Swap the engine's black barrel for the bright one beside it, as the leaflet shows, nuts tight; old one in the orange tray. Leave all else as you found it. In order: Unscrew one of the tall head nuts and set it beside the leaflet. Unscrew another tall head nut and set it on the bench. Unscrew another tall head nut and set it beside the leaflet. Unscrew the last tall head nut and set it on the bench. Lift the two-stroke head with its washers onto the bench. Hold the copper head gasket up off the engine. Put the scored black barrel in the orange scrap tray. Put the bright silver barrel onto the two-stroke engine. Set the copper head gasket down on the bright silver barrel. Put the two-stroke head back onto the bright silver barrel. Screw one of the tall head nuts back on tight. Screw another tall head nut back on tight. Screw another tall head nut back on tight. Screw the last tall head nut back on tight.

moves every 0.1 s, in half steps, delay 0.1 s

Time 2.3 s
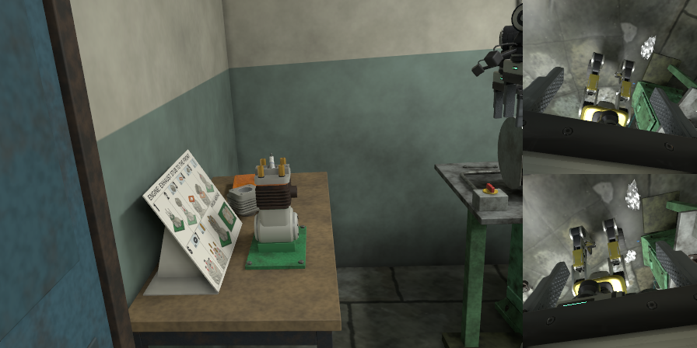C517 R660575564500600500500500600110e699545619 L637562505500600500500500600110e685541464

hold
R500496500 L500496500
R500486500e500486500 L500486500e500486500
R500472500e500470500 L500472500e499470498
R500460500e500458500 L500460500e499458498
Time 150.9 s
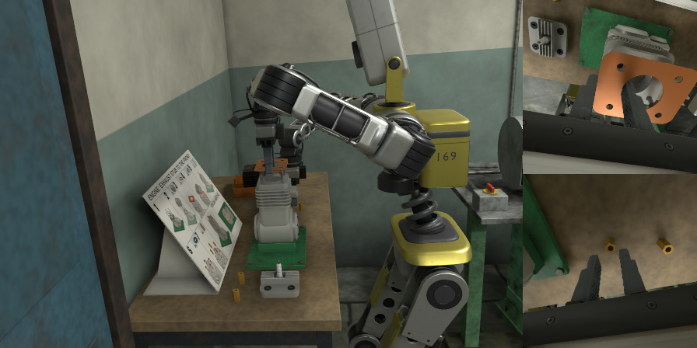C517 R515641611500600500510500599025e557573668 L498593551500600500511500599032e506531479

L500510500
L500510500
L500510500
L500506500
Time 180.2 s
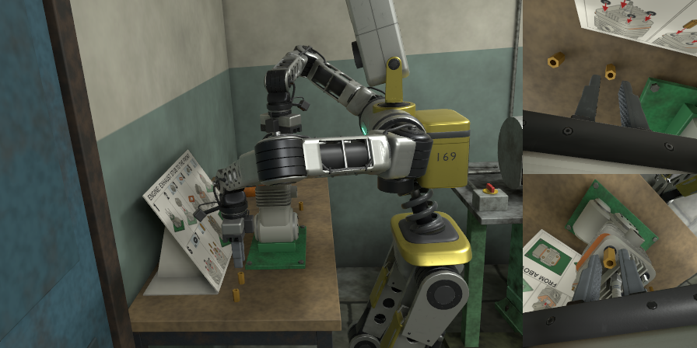C517 R507591568500600500579500439023e530530636 L474640515500600500510500599025e503559454

R500500500499386498500
R500500500500386500500
R500500500498386501500e489524504
R500500500500386500500
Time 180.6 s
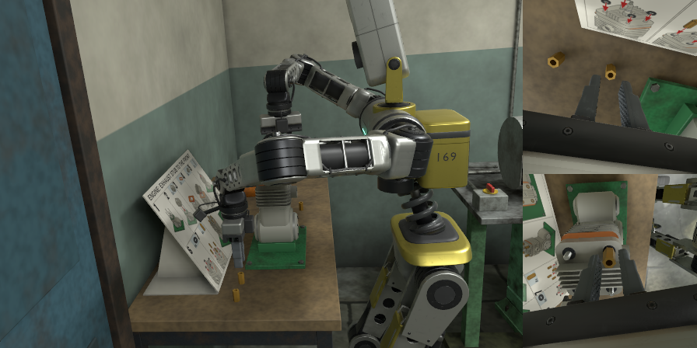C517 R507591568500600500598500518023e526537638 L474641515500600500510500599025e503559454

R500500500500386500500
R499500498500384500500e488526502
R500500500500386500500
R500500500500386500500
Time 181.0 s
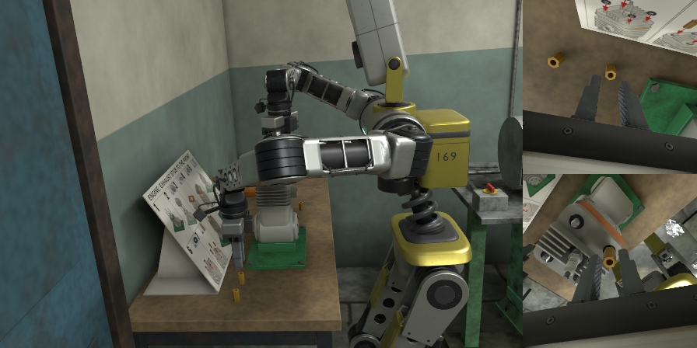C517 R507591568500600500552500585023e524542638 L474641515500600500510500599025e503559454

R500500500500386500500e489522499
R500500500500388500500
R500500500500402500500
R500502500500424500500
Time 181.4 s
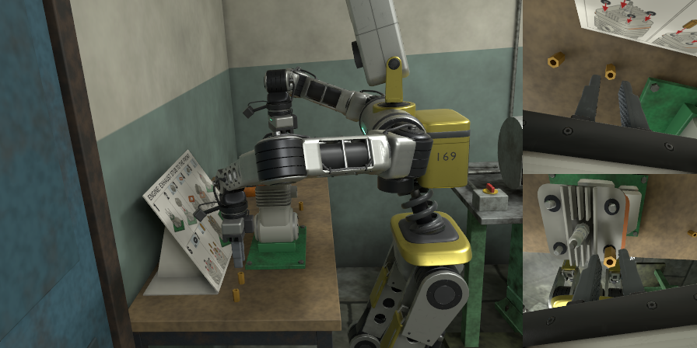C517 R507591568500600500473500596023e522547638 L474640515500600500510500599025e503559454

R500500500500456500500
R500500500e503494501
Re503492501
hold
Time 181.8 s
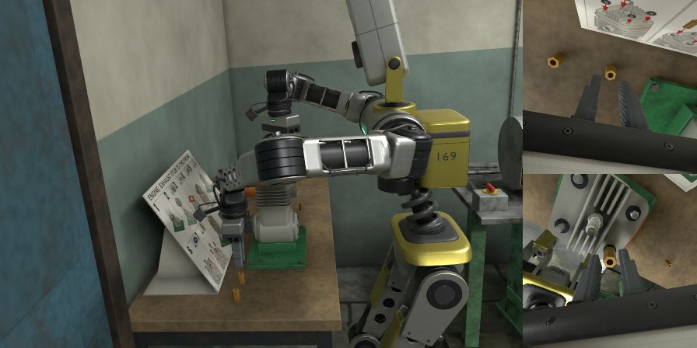C517 R507591568500600500440500580023e521549638 L474641515500600500510500599025e503559454

hold
R500500500500500500483
hold
hold
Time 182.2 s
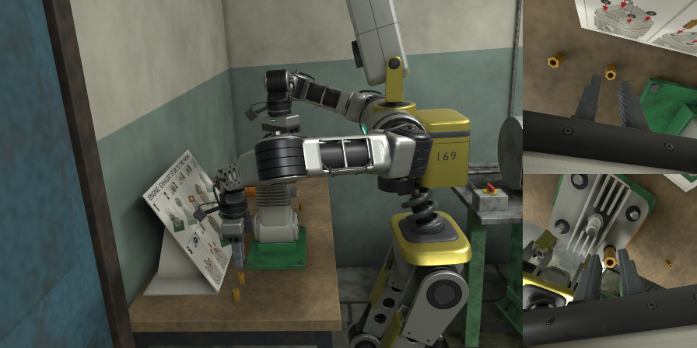C517 R507591568500600500440500580014e521549638 L474641515500600500510500599025e503559454

hold
R500500500500506500500
R500500500500540500500
R500500500500580500500
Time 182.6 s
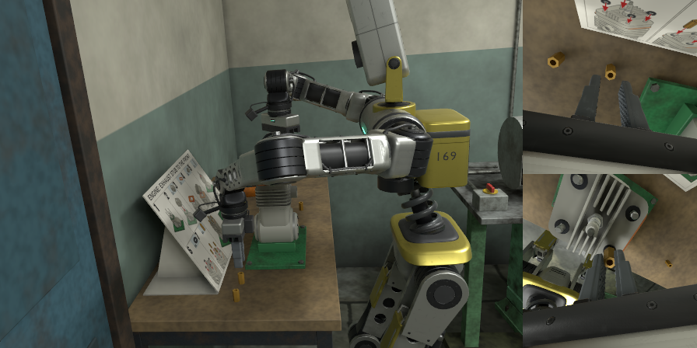C517 R507591568500600500441500581013e521549638 L474641515500600500510500599025e503559454

R500500500500602500500
R500500500500610500500e511476502
R500500500500614500500
R500500500500616500500e513472500
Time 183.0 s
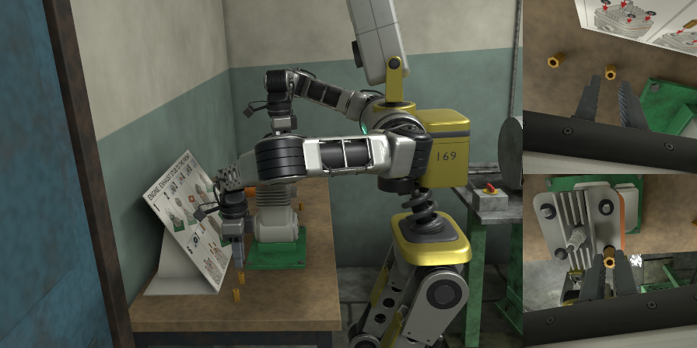C517 R507591568500600500505500600013e522545638 L474641515500600500510500599025e503559454

R500500500500614500500
R500500500500614500500
R500500500500614500500e514472497
R500500500500614500500
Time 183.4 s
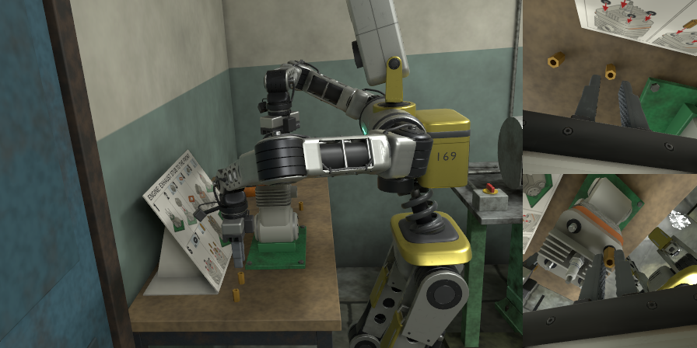C517 R507591568500600500577500563013e525540638 L474640515500600500510500599025e503559454

R500500500500614500500
R500500500500614500500e513472496
R500500500500614500500
R500500500500616500500
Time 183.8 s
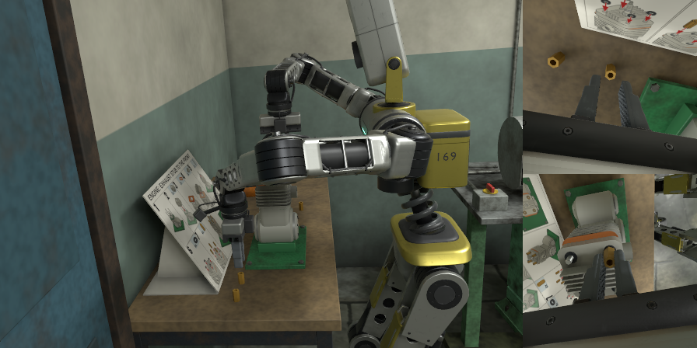C517 R507591568500600499599500485013e528534637 L474640515500600500510500599025e503559454

R502500499499616498500e518470490
R502500499499614498500
R502500499502614499500
R502500499502614499500e516468486
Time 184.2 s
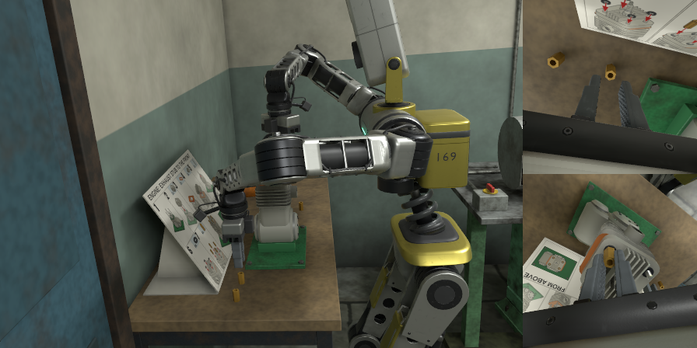C517 R507591568500600499555500416013e531528636 L474641515500600500510500599025e503559454

R502500499499614498500
R502500499499614498500e522466484
R502502499499614498500
R502502499500614500500
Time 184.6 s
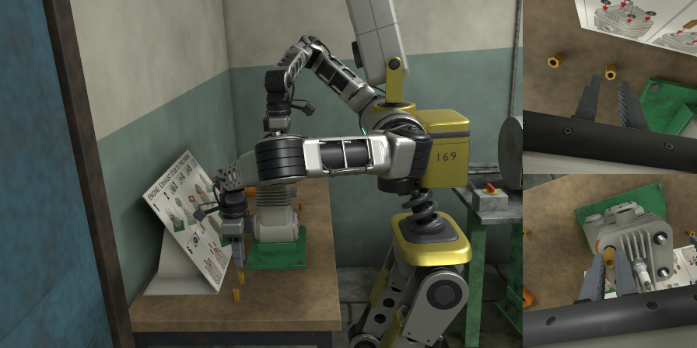C517 R507591568500600499474499403013e535521633 L474641515500600500510500599025e503559454

R502502499502614499500
R502502499502612499500e525464473
R502502499500596500500
R500502500499576498510
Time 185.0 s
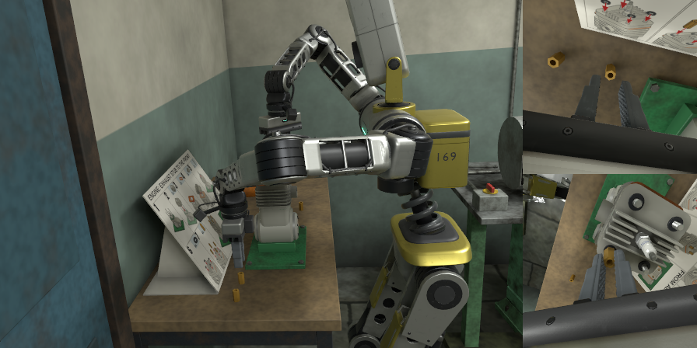C517 R507591568500600500411500454013e540514628 L474641515500600500510500599025e503559454

R500500500499544498500
R500500500500516500500
R500500500
R500500500500492500500
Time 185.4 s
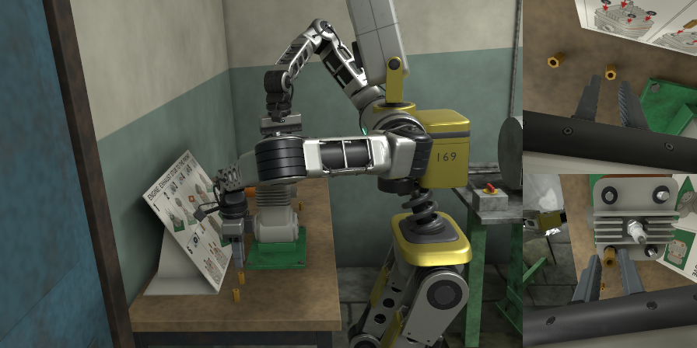C517 R507591568500600499401500489023e543511626 L474641515500600500510500599025e503559454

R500500500500458500500
R500500500500422500500
R500500500500398500500
R500500500500388500500e478530522
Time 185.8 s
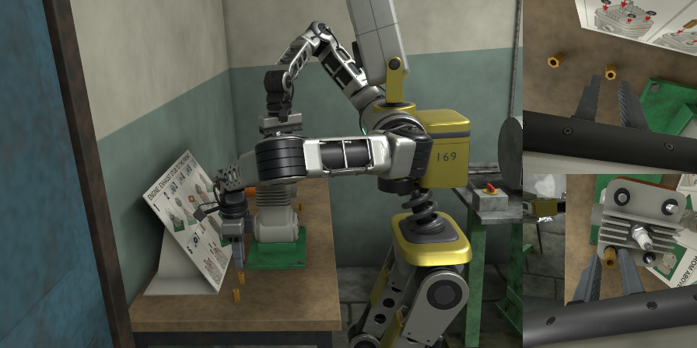C517 R507591568500600500408500461023e540514628 L474640515500600500510500599025e503559454

R500500500500386500500
R500500500500386500500
R500500500498386501500
R500500500498386501500e482530515
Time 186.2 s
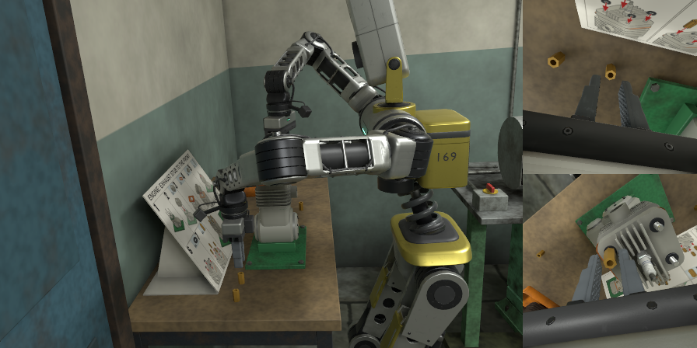C517 R507591568500600500467500406023e535521633 L474640515500600500510500599025e503559454

R500502500500386500500
R500502500501386502500
R500500500500386500500
R500500500500386500500e484528510
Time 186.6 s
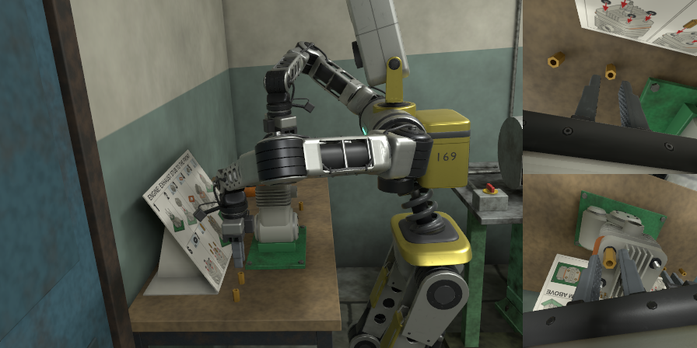C517 R507592568500600500548500412023e531528636 L474640515500600500510500599025e503559454

R500500500500386500500
R500500500500386500500
R500500500500386500500e487526506
R500500500500386500500
